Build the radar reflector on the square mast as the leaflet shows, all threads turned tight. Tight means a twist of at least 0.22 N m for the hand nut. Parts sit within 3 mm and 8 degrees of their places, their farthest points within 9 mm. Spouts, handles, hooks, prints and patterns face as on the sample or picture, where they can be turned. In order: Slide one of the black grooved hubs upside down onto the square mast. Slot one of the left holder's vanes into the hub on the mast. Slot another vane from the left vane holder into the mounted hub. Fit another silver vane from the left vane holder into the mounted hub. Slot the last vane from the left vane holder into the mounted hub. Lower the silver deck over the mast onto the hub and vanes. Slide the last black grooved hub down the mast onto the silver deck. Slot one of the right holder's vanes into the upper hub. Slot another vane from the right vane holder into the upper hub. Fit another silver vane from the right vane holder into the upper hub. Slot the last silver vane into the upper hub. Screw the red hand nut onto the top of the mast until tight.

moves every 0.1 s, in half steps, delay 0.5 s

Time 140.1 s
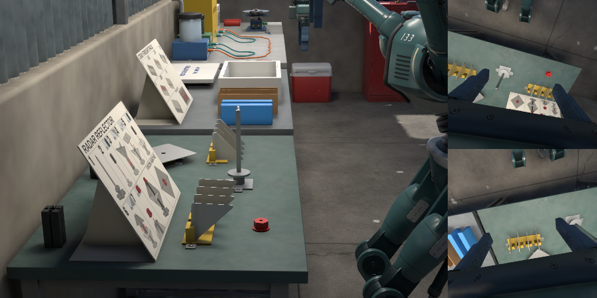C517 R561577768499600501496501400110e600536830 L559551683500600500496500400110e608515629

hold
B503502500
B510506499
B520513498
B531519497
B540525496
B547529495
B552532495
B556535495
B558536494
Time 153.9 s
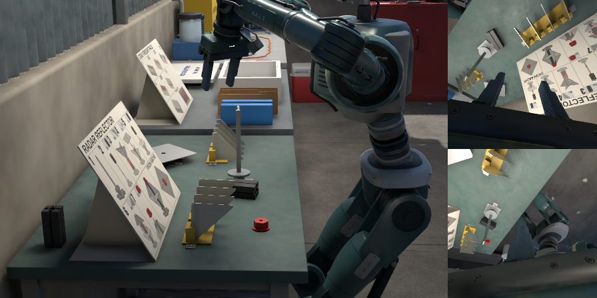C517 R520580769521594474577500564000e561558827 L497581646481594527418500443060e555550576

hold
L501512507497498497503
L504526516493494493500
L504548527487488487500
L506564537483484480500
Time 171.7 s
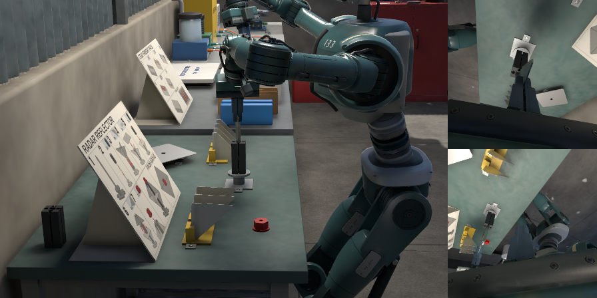C517 R520580769522594474577500564000e561558827 L510613693501594534400500505001e521560600

L500502497
L499502496499500501500
L497504494
L497506497497500500500
L499510499497500500500
L500510500
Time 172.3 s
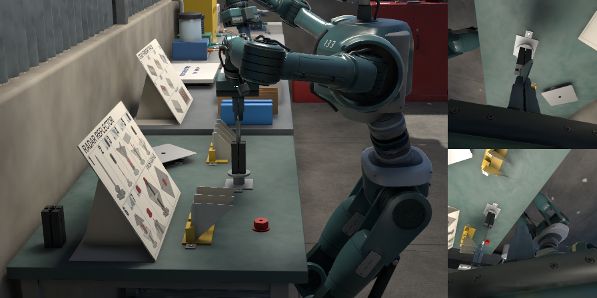C517 R520580769522594474577500564000e561558827 L510614694502594534400500508001e520561601

L500508500
L500508500
hold
hold
L500504500
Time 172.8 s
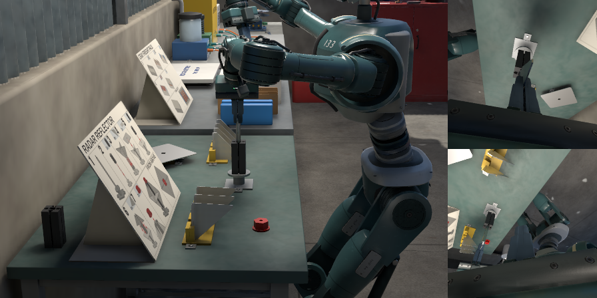C517 R520580769522594474577500564000e561558827 L510616694502595532400499508001e519561602

L500506500
L500510500
L501512501
L501514501
hold
L499500501500500500500
hold
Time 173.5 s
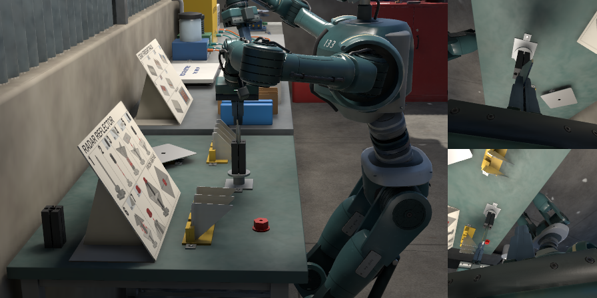C517 R520580769522594474577500564000e561558827 L510616694502595533400499508001e519562601

hold
hold
hold
hold
L500502500
L501504501499500499500
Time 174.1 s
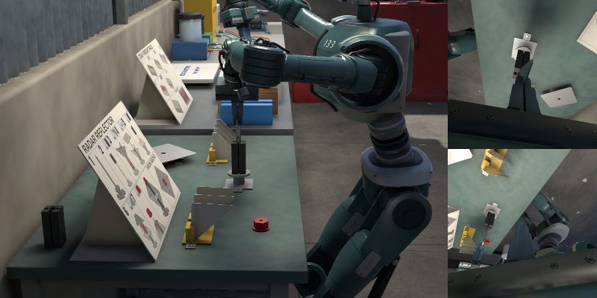C517 R520580769522594474577500564000e561558827 L509617694502594533400499508001e520562601

L501508501
L501508501
L501508499
hold
hold
L501516499
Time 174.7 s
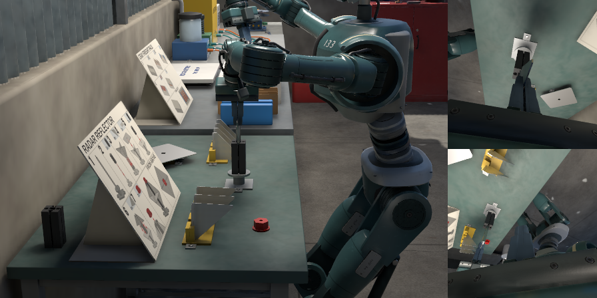C517 R520580769522594474577500564000e561558827 L509617694502595533400499508001e519562602

L501530499
L503550500
L501564501
L501560499
L503558497
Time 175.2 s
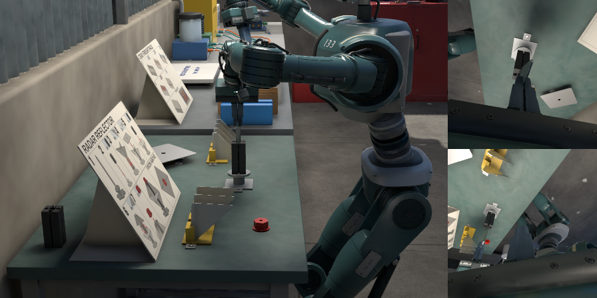C517 R520580769522594474577500564000e561558827 L509617694502594533400499508001e519563601

L501548499e494516508
L503546497499502499500
L503530497
L503518497
hold
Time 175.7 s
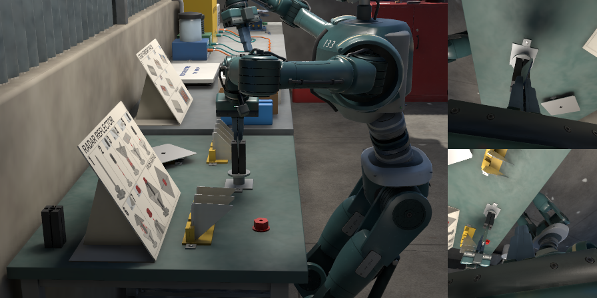C517 R520580769522594474577500564000e561558827 L509630694501594533400499507001e518569602

hold
hold
L503502497500500500521
L503498497
L500486497
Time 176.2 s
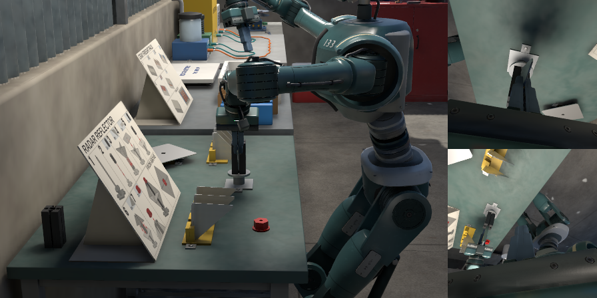C517 R520580769522594474577500564000e561558827 L509637694501595532400499508001e517571603

L497472497
L497464497
L497462494499498499500
L492468480500486500500
L486476463500472500500
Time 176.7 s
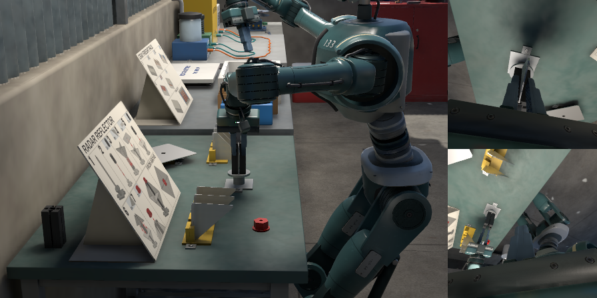C517 R520580769522594474577500564000e561558827 L510637694501595532400499508022e517571602

L479486442503454500500
L472494426503440500500
L469504415503430500500e562500432
L469508412501426501500
L468508411503424503500
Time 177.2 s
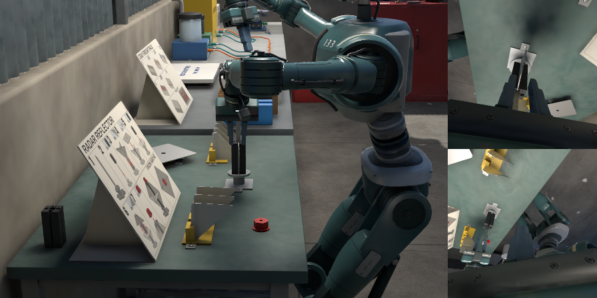C517 R520580769522594474577500564000e561557827 L508629690498595532400499498022e521568598

L469510409503424503500
L469514407503424503500
L470516408501426501500
L470518414500430503500
L473520422500436503500
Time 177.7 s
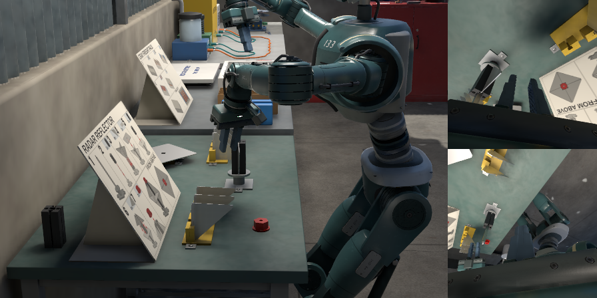C517 R520580769522594474577500564000e561558827 L500629668478594528419499441022e536569582

L480522435500448503500e521504490
L486522452500460503500
L492520472500476503500
L497518486500488500500
hold
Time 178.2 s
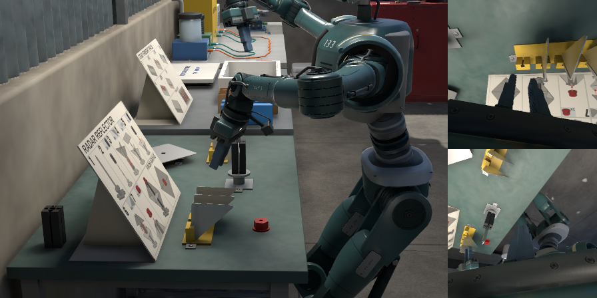C517 R520580769522594474577500564000e561558827 L492633646463592510471499404022e548573574

hold
L500500500
hold
L500502500
L500512503
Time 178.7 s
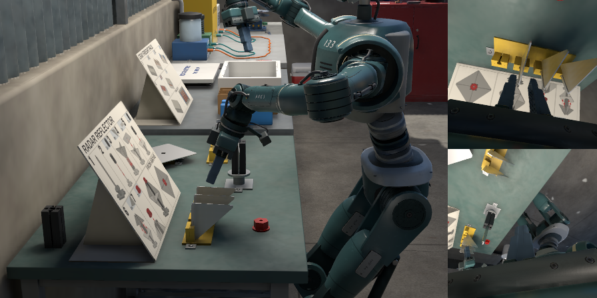C517 R520580769522594474577500564000e561558827 L490638638461592503491499400022e550574573

L501524504
L501538504501500499500
L500542503
L501536501
L501524501
hold
L500504500500498500500
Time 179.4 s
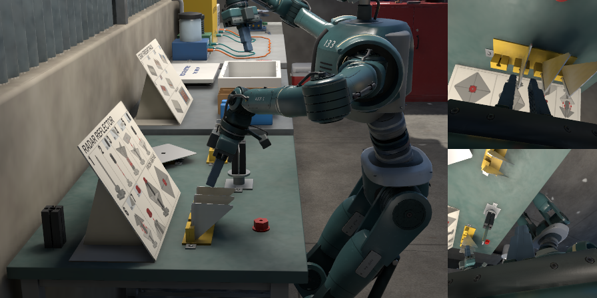C517 R520580769522594474577500564000e561558827 L490641639461592503491499400022e549575574

hold
L500500500500500500478
hold
hold
hold
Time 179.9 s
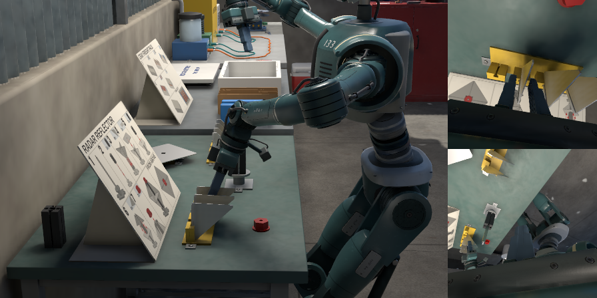C517 R520580769522594474577500564000e561558827 L490648639461592503491500400022e548577575

hold
hold
L500492500
L500480500
L501462499
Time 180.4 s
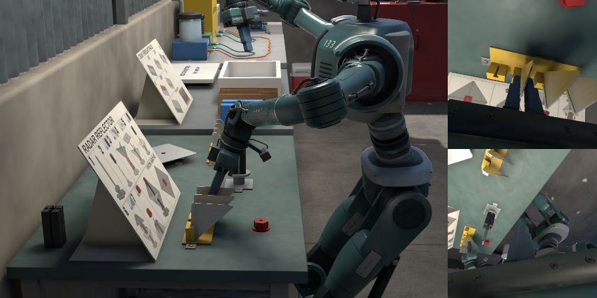C517 R520580769522594474577500564000e561558827 L490648639461592503492500400002e548577575

L501448499
L506442506
L511446517500498500500
L521450535e480478511
L535448558501498499500e462470524
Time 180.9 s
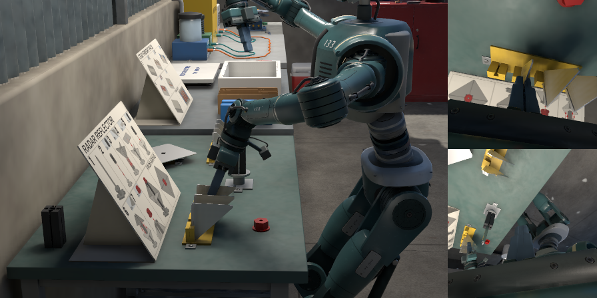C517 R520580769522594474577500564000e561558827 L491645639461592503491500400001e549576574

L547448575500496497500
L552450583
L552454586500496497500
L551458588500496497500
L552460592500496497500e421450590
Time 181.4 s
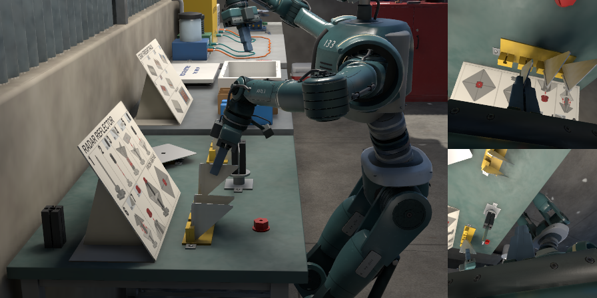C517 R520580769522594474577500564000e561557827 L494631644461592503492500400001e546571576

L551462593
L549466595
L547472598500502497500
L544480598500504497500
L538488595500506497500e466472613
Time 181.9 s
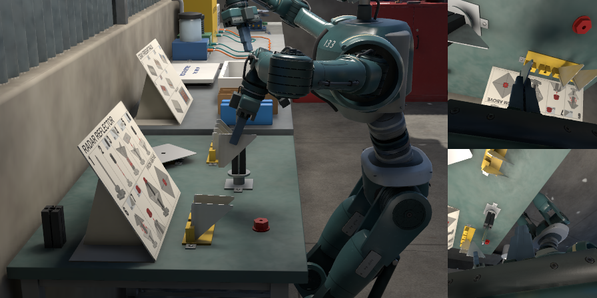C517 R520580769522594474577500564000e561558827 L508619666463593501496500400001e526561593

L528498585501506499500e477480599
L514506571501504499500
L501512549501504499500
L493514527
L493510510
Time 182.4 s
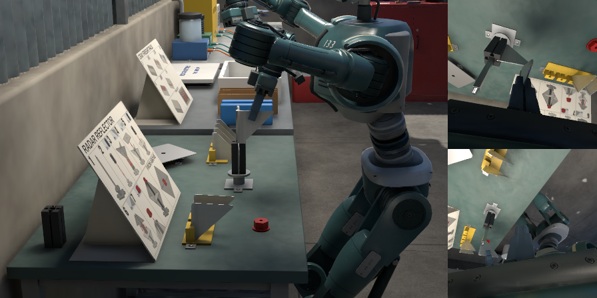C517 R520580769522594474577500564000e561558827 L520612691465593501495499400001e512551623

hold
L499500501
hold
hold
hold
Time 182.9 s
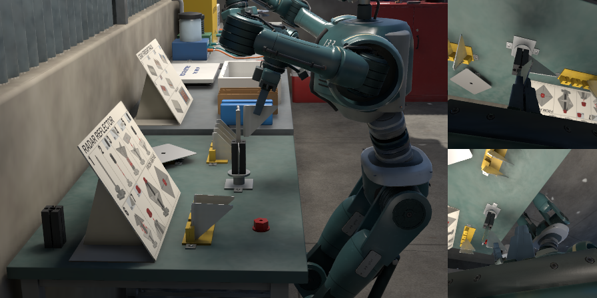C517 R520580769522594474577500564000e561557827 L522614704466594502492499400001e510551635

L504498501499498499500
L507500504499496499500
L506504503499496499500
L503508500
L501510499
L501508501
L501508501
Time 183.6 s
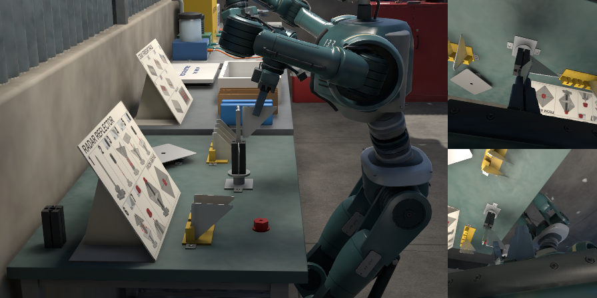C517 R520580769522594474577500564000e561557827 L522614705466594502493499400001e510551636

hold
hold
hold
L500512500
L500526500
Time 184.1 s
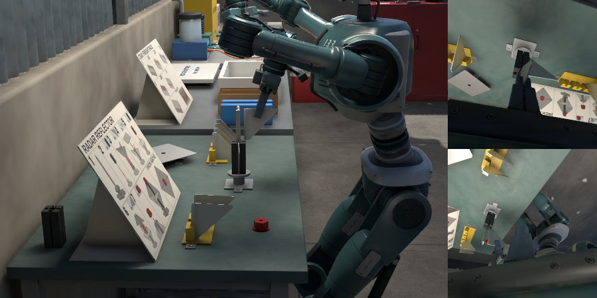C517 R520580769522594474577500564000e561557827 L523616705467594501494499400001e509552638

L500544500
L499564499
L492580500
L487584501
L494564500e493532507
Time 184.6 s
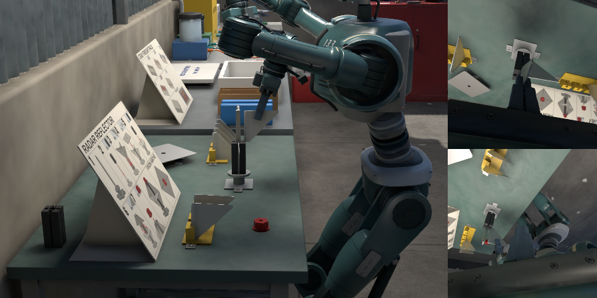C517 R520580769522594474577500564000e561557827 L523618705466594501494499400001e509553638

L496562499
L494554500
L494544500
L494534500
hold
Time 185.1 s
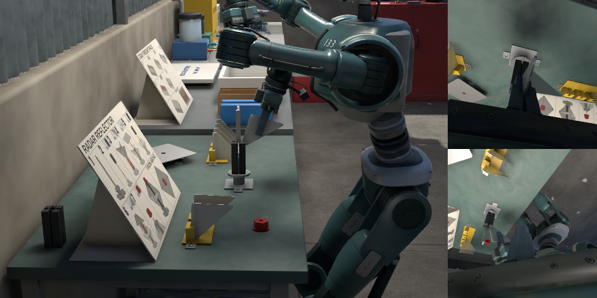C517 R520580769521594474577500564000e561558827 L523630705465594500495498400002e507559641

hold
hold
L497502500
L501484499499500499500
L504476499500500497500
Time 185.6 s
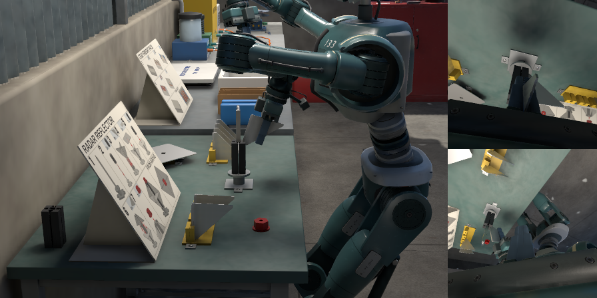C517 R520580769521594474577500564000e561558827 L524635705465594501494499400001e506562642

L506474500500500494500
L504480499500500486500
L503484500499500479500
L503484500497500475500
L503484500497498475500
L504484499496498476500
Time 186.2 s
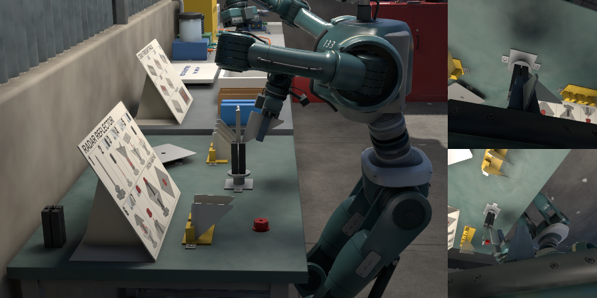C517 R520580769522594474577500564000e561558827 L524631705468595500494498400001e507560640

L504486499497500477500
L504488501499500482500
L503492500499500487500
hold
hold
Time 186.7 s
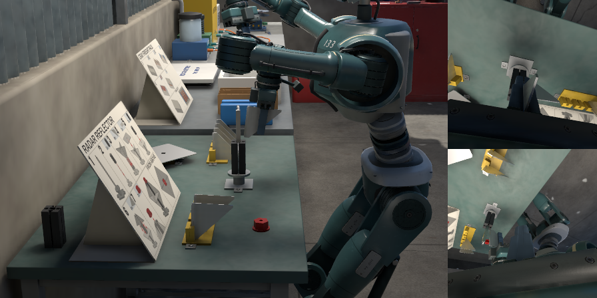C517 R520580769522594474577500564000e561558827 L525627704488599498495498400001e507562635

hold
L497502500
L494504500
L492506500
L492508500
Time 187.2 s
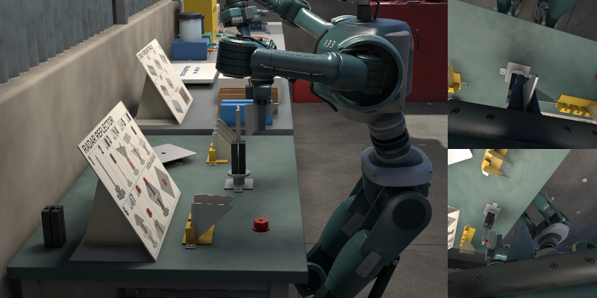C517 R520580769522594474577500564000e561558827 L526625705498600497494497400001e507563634

L493510501
L496512501
L497512500
L500512500
L500512500
L500512500501500501500
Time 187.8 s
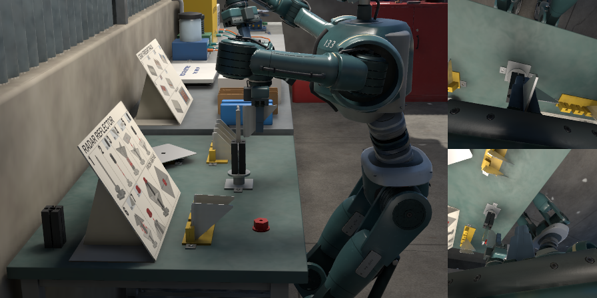C517 R520580769522594474577500564000e561558827 L524626705498600497494497400001e507564634

L500512500
L500512500
L500510500
L500508500
L500506500
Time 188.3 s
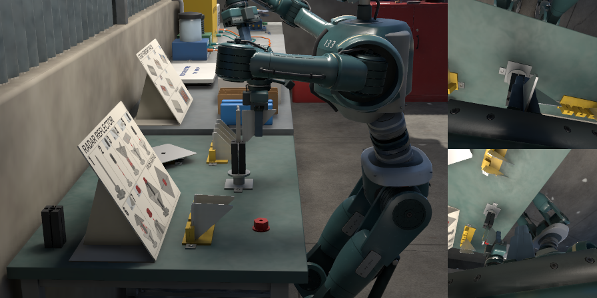C517 R520580769522594474577500564000e561558827 L524629705498600498494497400001e507566634

Le500494500
hold
hold
hold
L500512500
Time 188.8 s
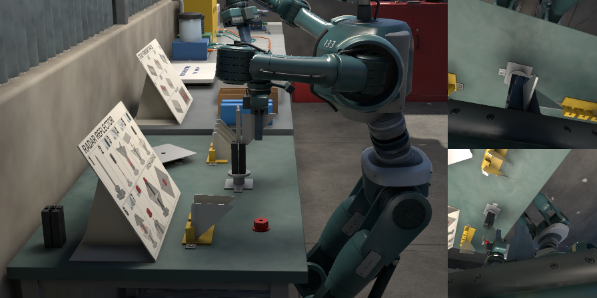C517 R520580769522594474577500564000e561558827 L524632705497600498494498400001e506567634

L500526500
L501540499
L501546499
L501550499
L501552499
L501548499
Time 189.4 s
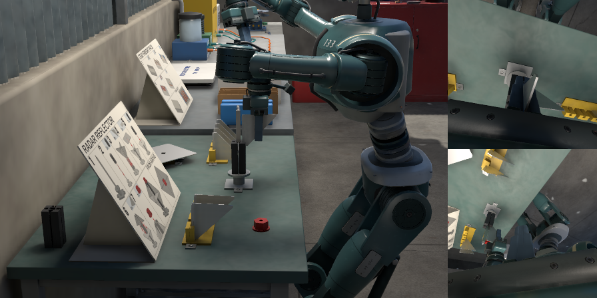C517 R520580769522594474577500564000e561557827 L524634705497600498494498400001e506567634

L501540499
L501528499
L501518501
hold
hold
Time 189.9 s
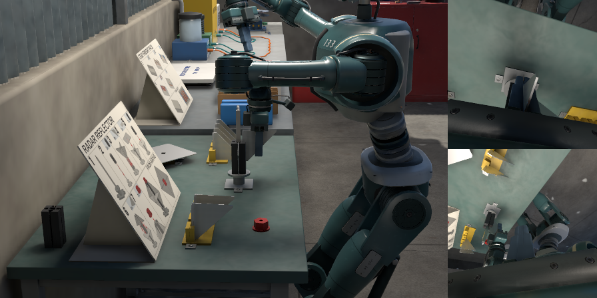C517 R520580769522594474577500564000e561557827 L524646705497600498494498400001e506575635

L501500499
hold
hold
L501504499
L503506500
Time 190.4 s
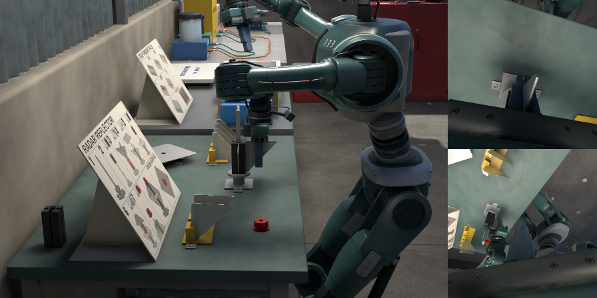C517 R520580769522594474577500564000e561557827 L523651705497600498494498400001e506577636

L503506500
L500500500
hold
hold
hold
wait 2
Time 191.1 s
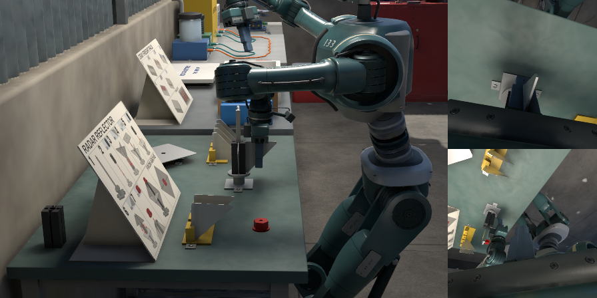C517 R520580769522594474577500564000e561557827 L523652705497600498494498400001e506578636

L501500499499500499521
hold
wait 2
L501496501
L504484501
L506466500
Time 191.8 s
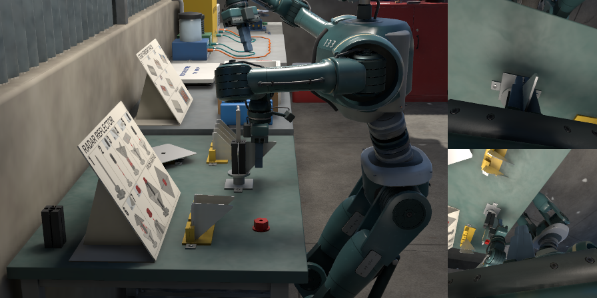C517 R520580769522594474577500564000e561557827 L524651704498600497494497400011e506578636

L508446500
L511436500
L514434500
L511440497
L504454493501500501500
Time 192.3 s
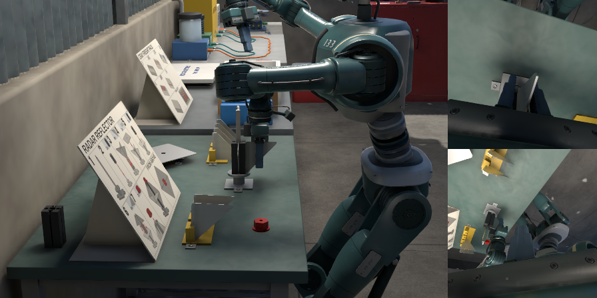C517 R520580769522594474577500564000e561557827 L524649705498600497494497400022e506576636

L494468480500500503500
L482480456500500506500
L469488432500500508500e518482425
L456496411501500513500
L451500400501502513500
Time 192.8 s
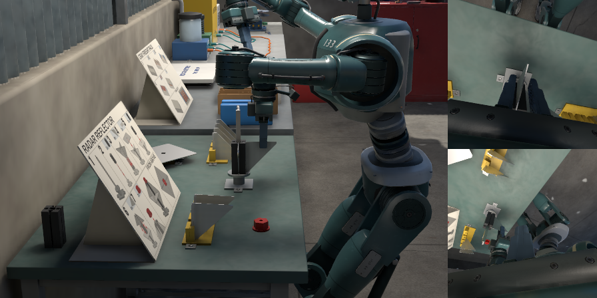C517 R520580769522594474577500564000e561557827 L527634704497600497494497400022e506568634

L449502395501502513500
L448504394500502514500
L448506397500500514500
L446506395500500514500e582510398
L448508397501502516500e591512407
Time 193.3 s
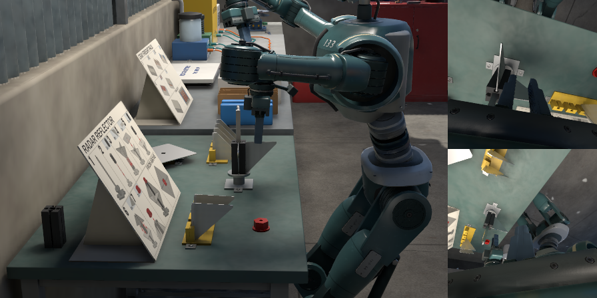C517 R520580769522594474577500564000e561558827 L520630689490599499494498400022e512565613

L449508395501502516500e595516419
L449510395500500514500
L448512397500500514500
L451516402501502513500
L456516411500502511500
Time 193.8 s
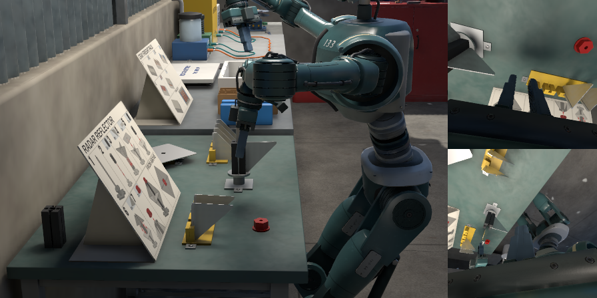C517 R520580769522594474577500564000e561557827 L506631661478598500493499400022e533568585

L465518428500500508500
L473518448500500508500
L483518466
L493514484
hold
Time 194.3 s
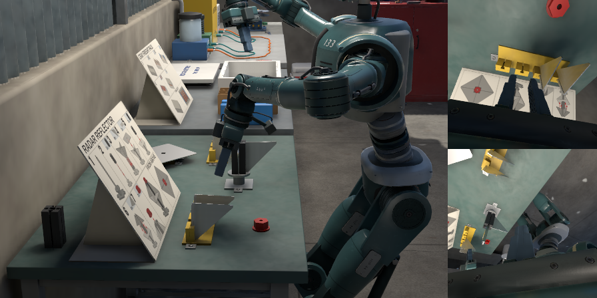C517 R520580769522594474577500564000e561557827 L493634635466594503492500400022e555574571

L500502500
L500500500
hold
L499504501
L497514503501500501500
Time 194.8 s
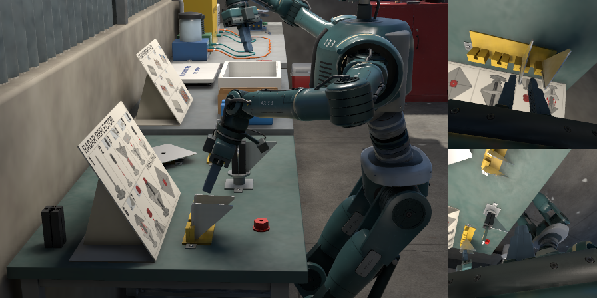C517 R520580769522594474577500564000e561557827 L488638625462592503492500400022e560575570

L496526501
L496538501
L496542501
L499534501
L499520501501500501478
L500508500
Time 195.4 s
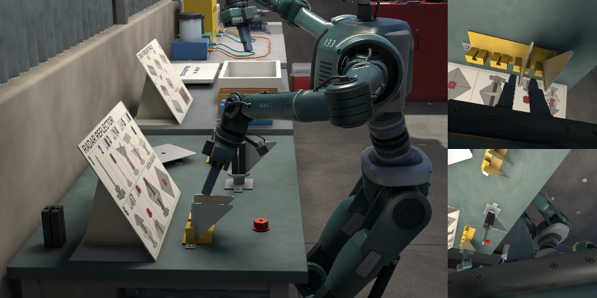C517 R520580769522594474577500564000e561557827 L488641625461592503492500400022e559576570

hold
hold
hold
hold
L500496500
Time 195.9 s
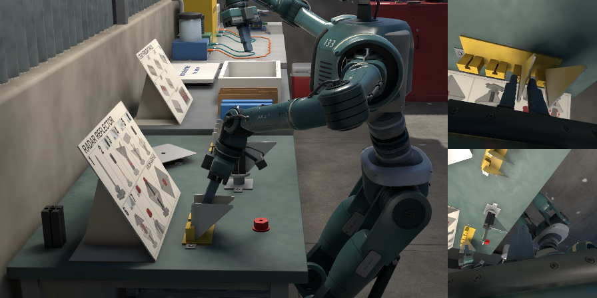C517 R520580769522594474577500564000e561557827 L487648626461592504492500400010e558577570

L501484501
L501468501
L503454500
L501448501
L501456507500506500500
L501466518500520500500
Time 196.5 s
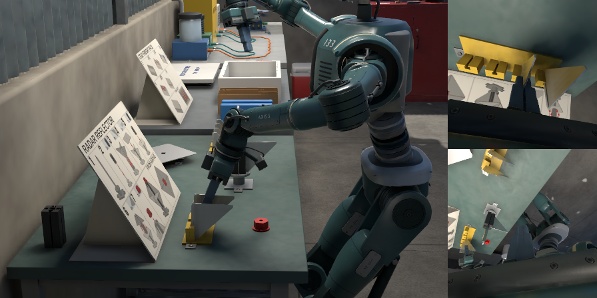C517 R520580769522594474577500564000e561557827 L487647626461592504492501400001e558577570

L503468540499540499500
Re499500499 L503468559499558499500e477484508
L504470578499576499500
L504470586500586500500
L507472589500592497500
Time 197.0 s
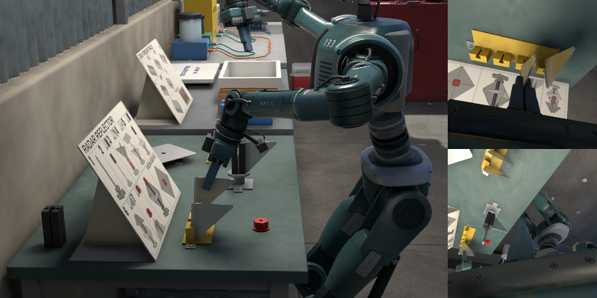C517 R520580769522594474577500564000e561557827 L488636627461592506486501401001e560575570

L508474588499590499500
L508476588499590499500
L510476586500592500500e428482547
L511476585500594500500e425480555
L511478585499592501500
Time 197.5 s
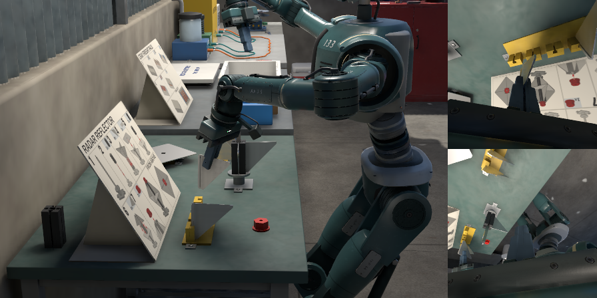C517 R520580769522594474577500564000e561557827 L489628647474593528427500432001e551572573

L510478583499592501500
L511480582499592501500
L511480579499592501500e429492590
L510480578499592501500e435490599
L510480578500592503500e442492606
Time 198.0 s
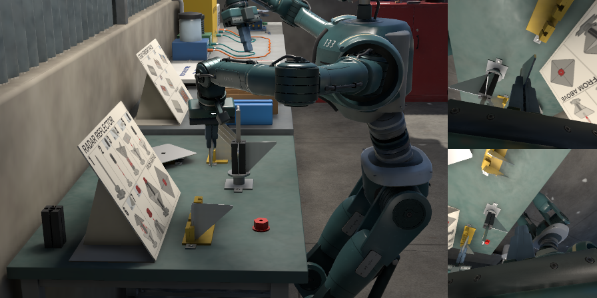C517 R520580769522594474577500564000e561557827 L492622669502593536400500506001e532567586

L511482576500590503500e450492612
L511484571499586501500
L511488565499580501500
L511494554501566501500
L511498540501550501500
